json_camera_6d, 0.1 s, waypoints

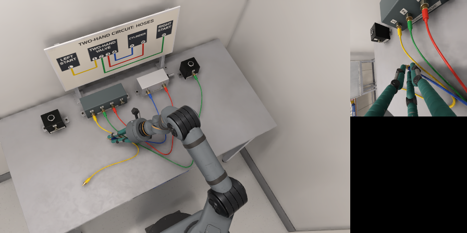R -285 98 1309, -78 22 59, 36 -60 71, 17. Camera 1326, 11 -39 -91
{"arm": {"position": [-0.285, 0.098, 1.309], "rotation": [-0.513, -0.766, -0.388, 0.362, -0.603, 0.711], "gripper": 0.017}}

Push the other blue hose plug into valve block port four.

{"arm": {"position": [-0.270, 0.067, 1.292], "rotation": [-0.382, -0.875, -0.297, 0.535, -0.471, 0.701], "gripper": 0.000}}
